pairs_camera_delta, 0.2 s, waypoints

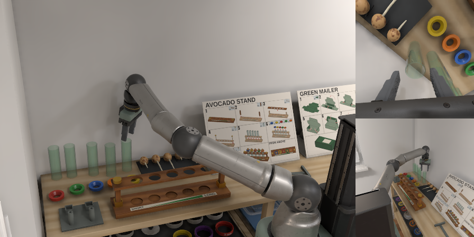R -197 62 1675, -19 85 50, -36 41 -84, 54. Base. Camera 985, 3 -89 -45

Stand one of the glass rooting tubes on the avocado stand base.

position x=+0 y=+0 z=+0 rotation rx=+0.1 ry=+0.1 rz=+0.1 | base forward=+0 left=+0 turn_left=+0.0
